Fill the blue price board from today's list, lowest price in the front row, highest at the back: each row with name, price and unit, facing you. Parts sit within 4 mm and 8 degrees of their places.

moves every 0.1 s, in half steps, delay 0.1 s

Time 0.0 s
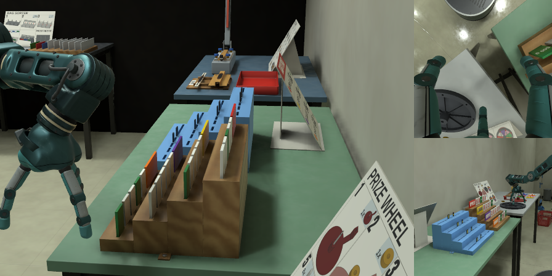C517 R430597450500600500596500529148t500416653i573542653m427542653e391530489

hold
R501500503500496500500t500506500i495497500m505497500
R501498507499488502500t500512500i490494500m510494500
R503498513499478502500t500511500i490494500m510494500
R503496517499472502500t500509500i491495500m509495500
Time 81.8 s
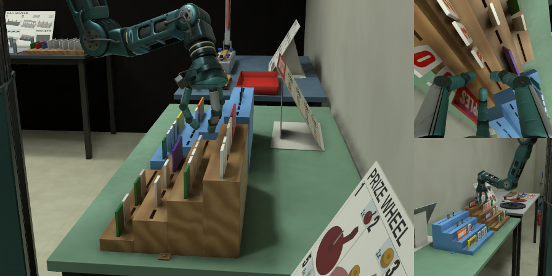C517 R494584536501600505462496592033t500475653i521512652m479512653e430537580

R481508410497500501500
R482520430
R484530452
R489534477
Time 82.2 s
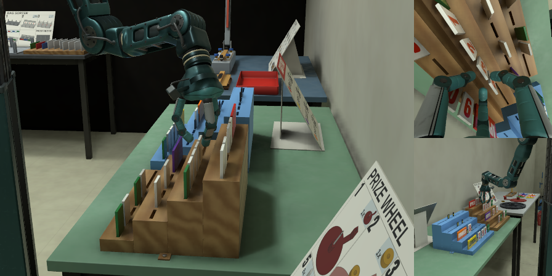C517 R491587521500600505462496592033t500475653i521512652m479512653e431535573

R495526493
R500516500
hold
hold
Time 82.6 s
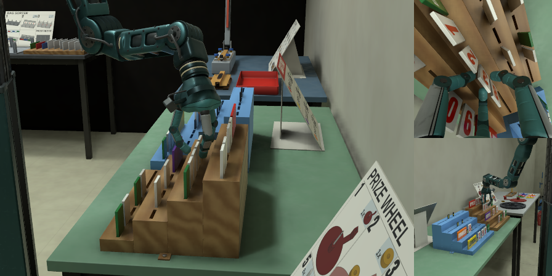C517 R490591520500600504462496592033t500475653i521512652m479512653e430535573

hold
Rt500508501i495497501m505497501
Ri493496499
Rt500509499i493496498m505497500
Rt500506499i491495497m507496499
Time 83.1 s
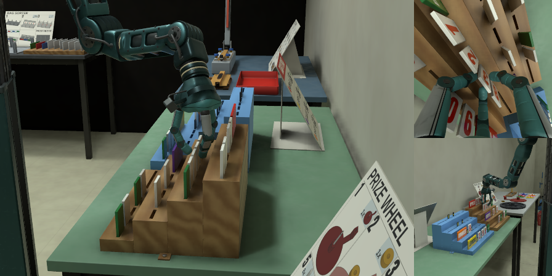C517 R490591520500600504462496592025t500480654i518510653m481511654e430535573

Ri492496498
Ri493496498m504498499
Ri492496497
Rt500501499i492495496m503499498
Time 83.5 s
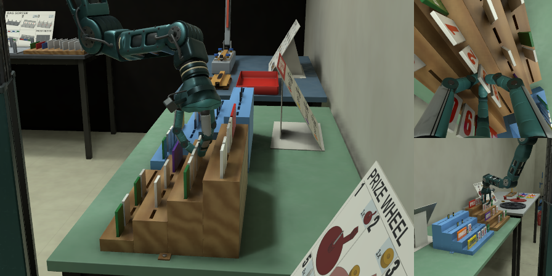C517 R490591520500600504462496592012t500485653i511506651m487508653e430535573

Rm504498497
Rt500502498m505497497
Rt500503498m505497497
Rt500504498m506497497
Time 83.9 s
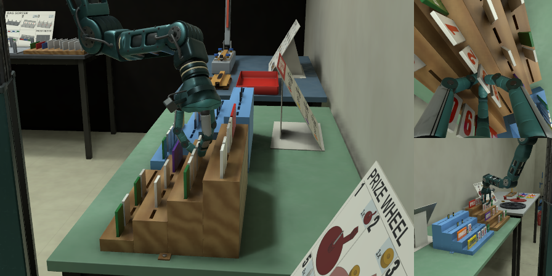C517 R490591520500600504462496592011t500485652i510506651m487507652e430535573

R500496500
R500484500
R500468500
R500446500
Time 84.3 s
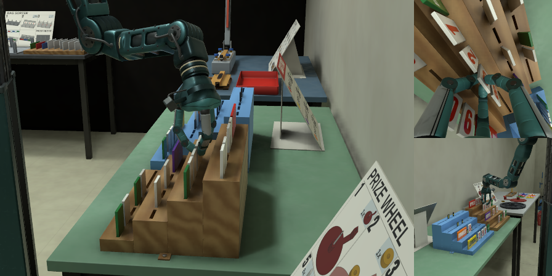C517 R490589520501600504462497592010t500486652i510506651m488507652e430535573

R500428500
R499410502
R498404508
R496418529
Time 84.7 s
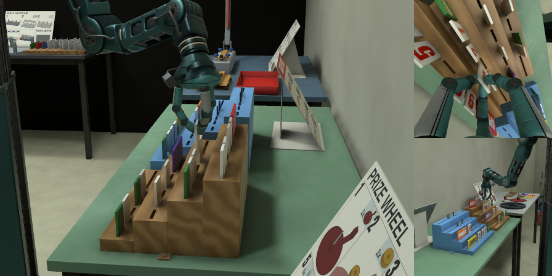C517 R490576520501600504462497592010t500486652i510506651m488507652e432534572

R496446556
R496484583502498501500
R497514599
R496530606
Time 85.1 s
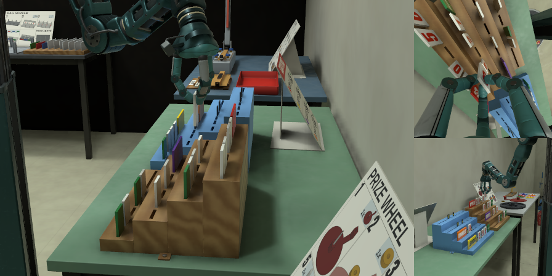C517 R489565533501600504461497592010t500486652i510506651m488507652e430537579

R497530604500500500500
R497532604
R497532604
R497532604
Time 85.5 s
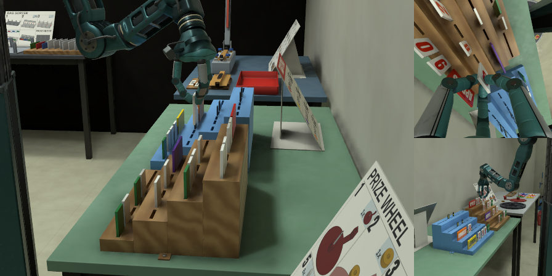C517 R488571554501600503461497592010t500486652i510506651m488507652e423540589

R498530606
R498530606
R499530605
R497530604
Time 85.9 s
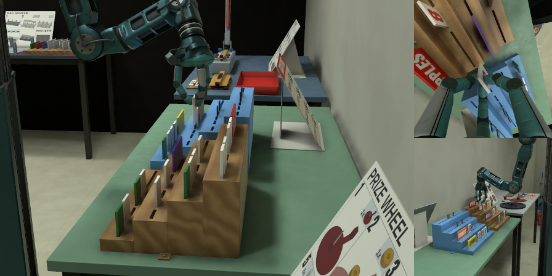C517 R488578576501600503461497592010t500486652i510506651m488507652e418542595

R497530604
R497530604502502501500
R497532604
R498532602
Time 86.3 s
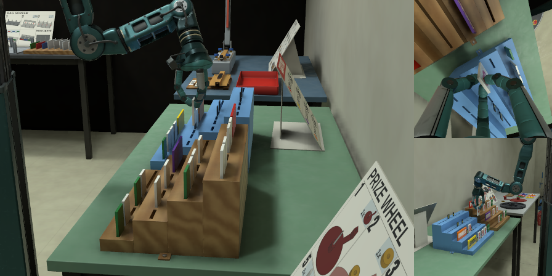C517 R487583595501600503461498592010t500486652i510506651m488507652e417542599

R498530602
R499528596503500499500
R497528586
R497528568
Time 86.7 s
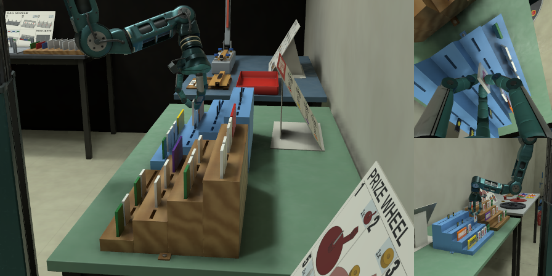C517 R487589616501600503462497592010t500486652i510506651m488507652e420541604

R498528553
R500526531
R501524512
R499514502
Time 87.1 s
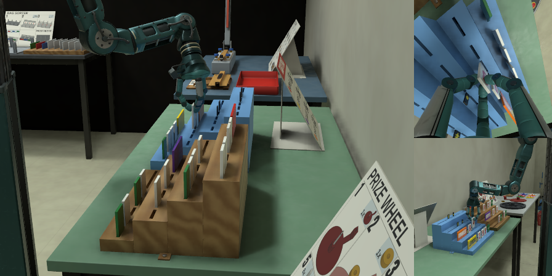C517 R486596628501600504462497592010t500486652i510506651m488507652e422540608

hold
R498500499
hold
hold
R501502498
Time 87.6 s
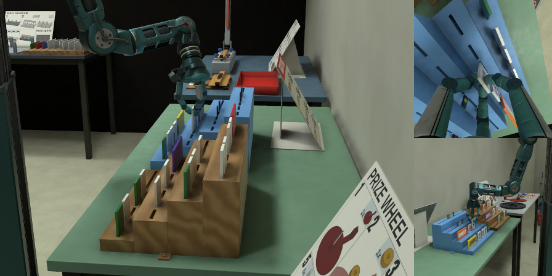C517 R486597628501600504462497592010t500486652i510506651m488507652e422540608

R501504498
R500506500
R500508500
R500510500
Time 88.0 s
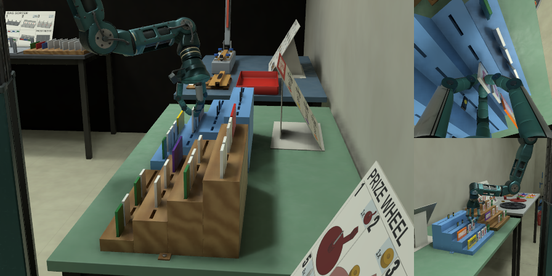C517 R486599628501600504462497592010t500486652i510506651m488507652e422540608

R500512500
hold
hold
hold
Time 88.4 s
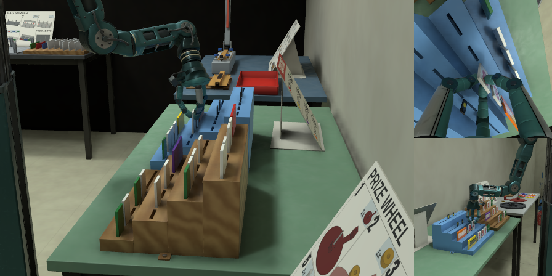C517 R486600628501600504462497592010t500486652i510506651m488507652e422540608

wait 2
R500508500t500500501i496498498m500500501
R500514500t500499500i499500500m501500500
R500514500i501500500m499500500
R502508501t500499499i501501500m499501499
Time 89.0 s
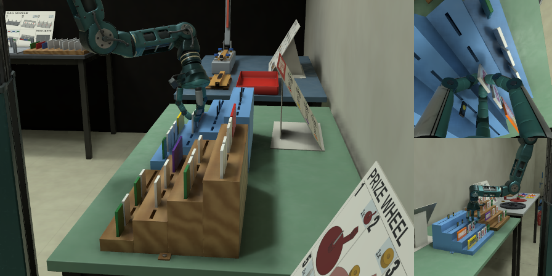C517 R486602628501600504462497592012t500485652i511506651m487507653e422540608

Rt500498499i502501499m498501499
R500498500t500497500i502501500m497502500
R500488500t500491500i509505500m492504500
R497476496i508505501
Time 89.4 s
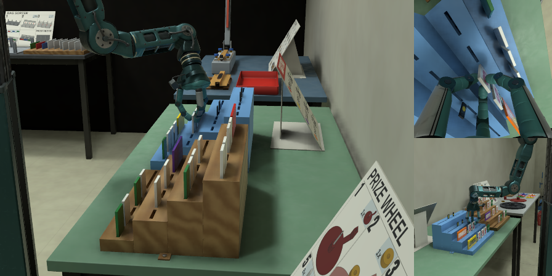C517 R487602628501600504462497592020t500481652i514508651m484509652e422540608

R494468477i507504501
R486468453
R476474427498498499500t500499501i502501501
R472482410497498501500
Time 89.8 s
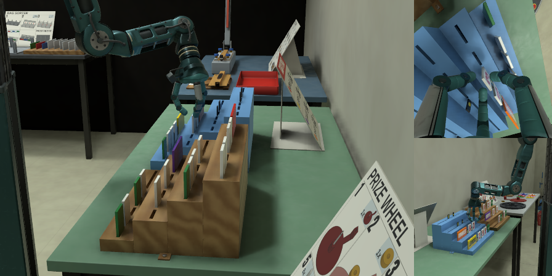C517 R484595619502600504461497592032t500475652i521512652m479512652e417542604

R468490399497496501500
R469496397496496500500
R466502398495496502500
R468506399495498502500
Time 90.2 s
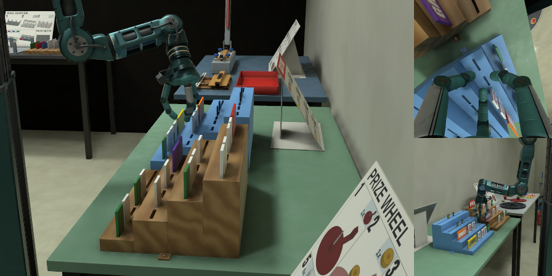C517 R477594598501600502459498591033t500475653i521512652m479512652e406543597

R468508399496498500500
R468508399496500500500
R468510399
R469512397
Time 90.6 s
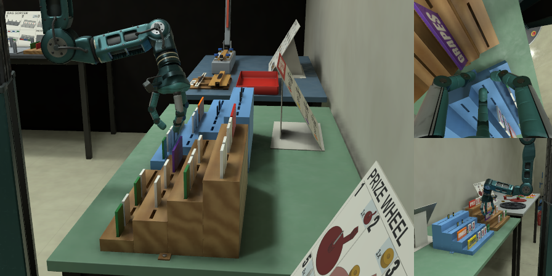C517 R471596577500600500459500591033t500475653i521512652m479512652e398544596

R468518399497502501500
R467524401
R468530403498504499500
R468534403
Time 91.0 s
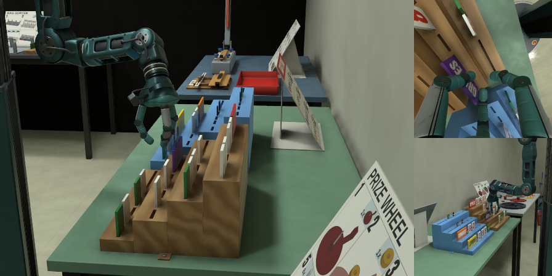C517 R465600559499600500459500591033t500475653i521512652m479512652e396544597

R471536411498504499500
R474538422
R480538438
R485536454
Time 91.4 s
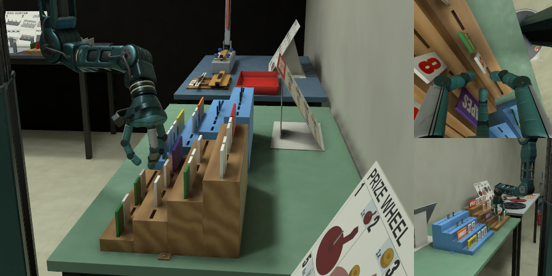C517 R458608540500600500462500592033t500475653i521512652m479512652e400544596

R492532476
R497524492
R500514500
R500506500500500500500
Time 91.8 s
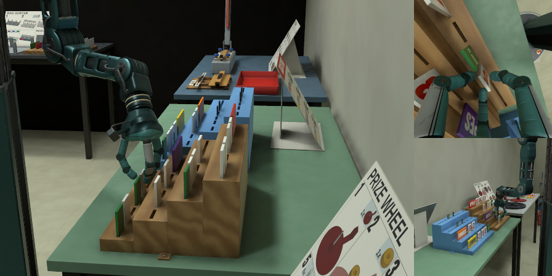C517 R457613537500600500462500592033t500475653i521512652m479512652e401544595

hold
hold
Rt500507501i495497501m505497501
Ri493496499
Rt500508500i493496499
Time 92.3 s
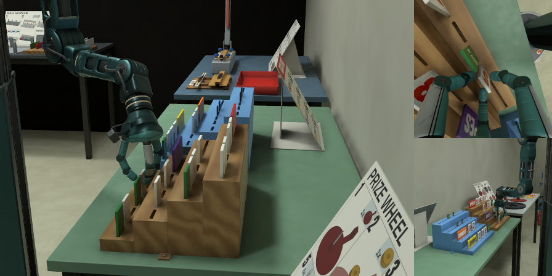C517 R457614536500600500462500592029t500478653i520511653m480511653e401544595

Rt500506499i491495497m506497500
Ri492495497m505497499
Ri492495497
Rt500502500i492495497
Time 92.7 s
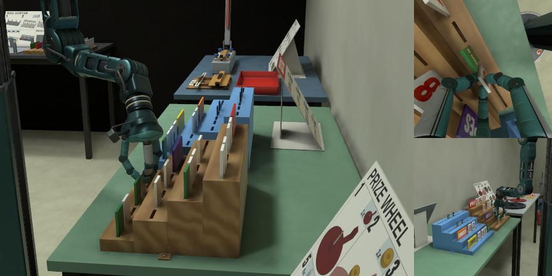C517 R457614537500600500462500592013t500485653i511506651m486508653e401544595

Rt500503499i492495496m504498499
Rt500504499m505497499
Rt500505498m507496499
Rt500506497m507496498
Rt500506496m508496496
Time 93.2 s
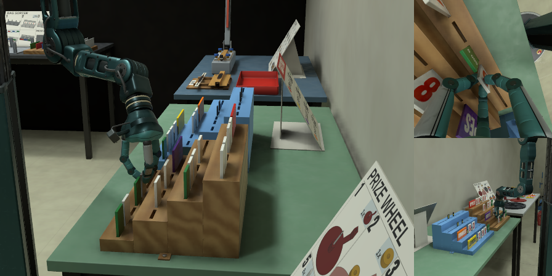C517 R457614537500600500462500592010t500486653i510506651m487507654e401544595

R500498500m506497496
R500484500
R501466503
R503446513
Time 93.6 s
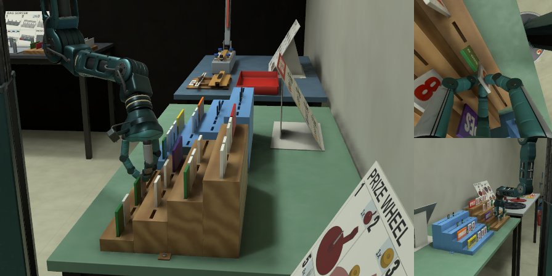C517 R457612537500600500462500592008t500487651i510506651m489506653e401544595

R507432526
R513426549500498500500
R519430573
R526444590502498501500
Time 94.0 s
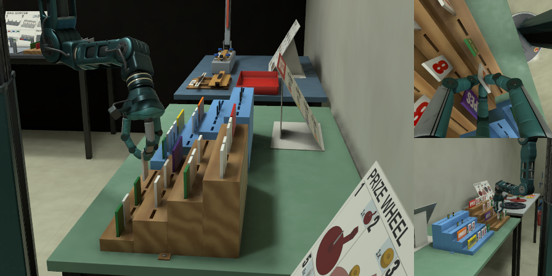C517 R459598544500600499461501592008t500487651i510506651m489506652e397544598

R531456599502498501500
R535472603
R539484605503498499500
R541490606
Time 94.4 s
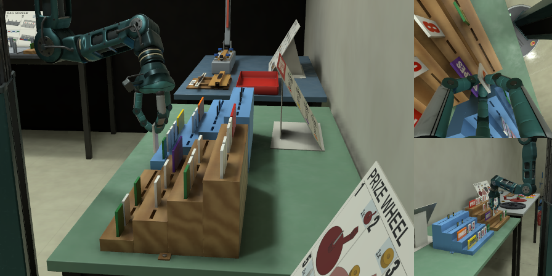C517 R464590562500600499460501592008t500488651i510506651m489506652e395543597

R540490608
R540492608500502500500
R540496608
R542500608503504499500
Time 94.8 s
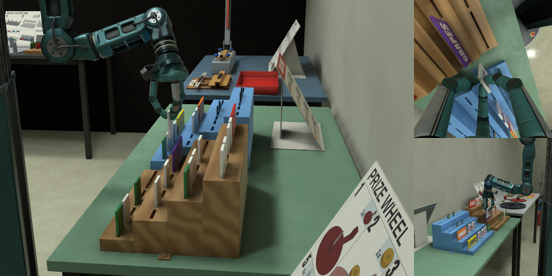C517 R473587586501600499460502592008t500488651i510506651m489506652e403544596

R541506606
R540512599
R536520588502502501500
R527528570
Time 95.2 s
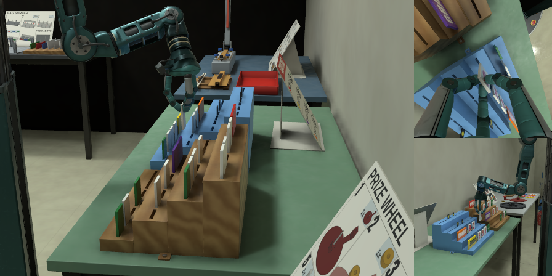C517 R481589607501600499462501592008t500488651i510506651m489506652e414542601

R519534550
R510532525
R504528509
R500516500
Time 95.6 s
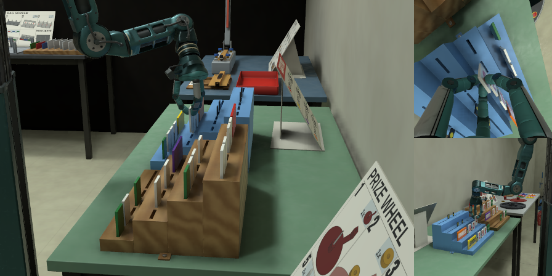C517 R485595616501600500462501593008t500488651i510506651m489506652e418541604

R500506500
hold
hold
hold
R501502498503498504500
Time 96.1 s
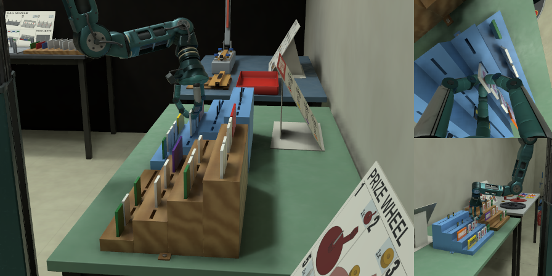C517 R485597616501600500462500593008t500488651i510506651m489506652e418541604

R501504498504498506500
R501508498
R500510500501500503500
R500512500
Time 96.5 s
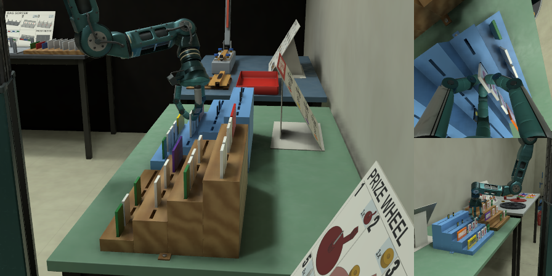C517 R485599616498600502462498592008t500488651i510506651m489506652e419541604

R502510501
hold
R500502500
hold
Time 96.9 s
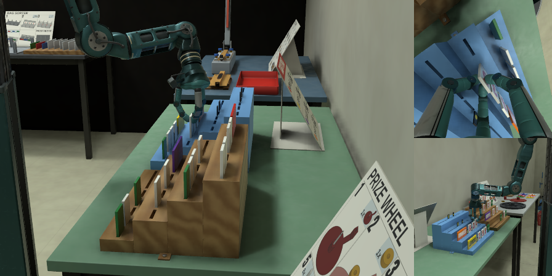C517 R485600616498600502462497592008t500488651i510506651m489506652e419541604

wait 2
R500506500t500499501i496498498m499500500
R500514500t500501500i499500500m501500500
R500514500t500499500i501500500m499500500
R500508500t500499499i501501500m499501500
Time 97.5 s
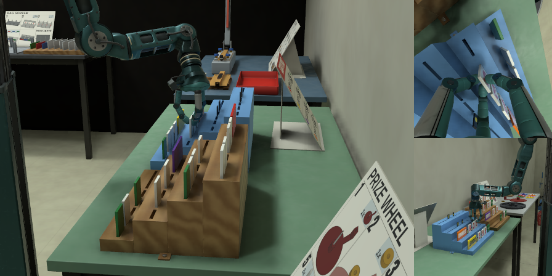C517 R485602616497600502462497592010t500487652i512507652m488507653e419541604

Rt500497499i502501499m498501499
R500498500t500497500m497502500
R500486500t500490501i508505500m491505500
R499474497i508505501
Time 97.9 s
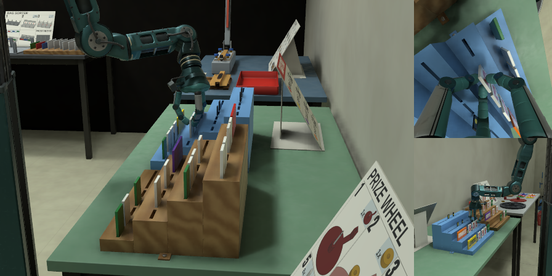C517 R485601616498600502462497592018t500482651i514508651m485509652e419541604

R493468474
R484470447
R475476420i502501501
R473482403498498499500t500499500
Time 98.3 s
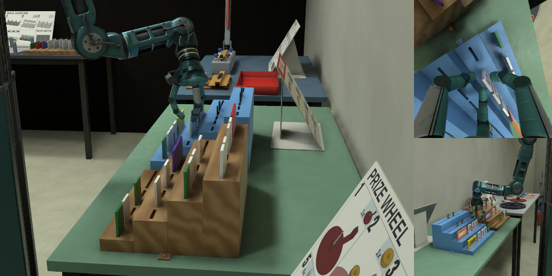C517 R482595607498600502462497592032t500476652i521512652m479512652e415542600

R471488393496498500500
R471492393
R471496393496498500500
R474500393493498501500
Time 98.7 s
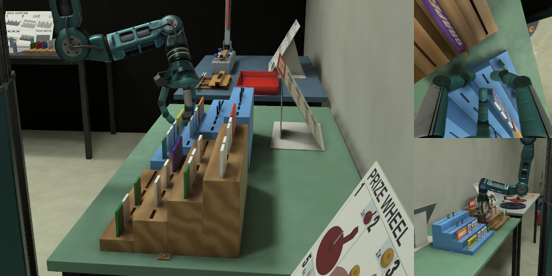C517 R477593587498600501461498592033t500475652i522513652m479512652e407543597

R474504393491498500500
R474504393491498500500
R474504393491500500500
R474504393489500499500
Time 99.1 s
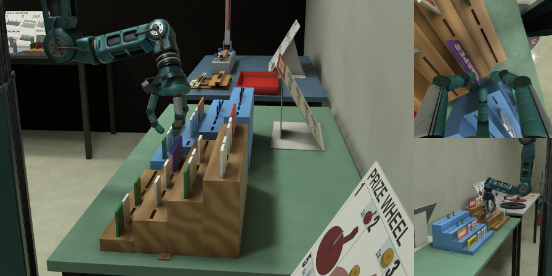C517 R471594562497600495459503591033t500475652i522513652m479512652e401544596

R474506393489500499500
R474506393489500499500
R476506392488500501500
R476506392488500501500
